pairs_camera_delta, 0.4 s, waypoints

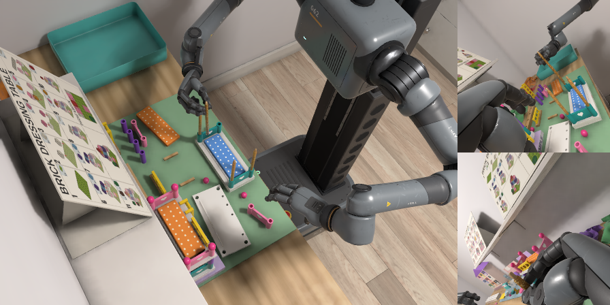R -71 -134 1424, 64 69 -33, -76 54 -36, 4, tips 17 37 124, 24 58 125, 6 57 125, -14 42 57. L 168 139 1283, -33 27 90, 71 70 5, 96, tips 17 13 122, 29 -106 123, 6 -107 125, -18 -107 121. Base. Camera 1415, 6 -50 -86

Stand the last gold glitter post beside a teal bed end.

R: position x=+46 y=-46 z=+42 rotation rx=-0.2 ry=-3.6 rz=-6.2 grip=-4 thumb thumb_x=+2 thumb_y=+20 thumb_z=-7 index index_x=-1 index_y=-9 index_z=-3 middle middle_x=+0 middle_y=-12 middle_z=-6 ring ring_x=+0 ring_y=-1 ring_z=+1 | L: position x=+0 y=+0 z=+0 rotation rx=-0.1 ry=+0.0 rz=+0.0
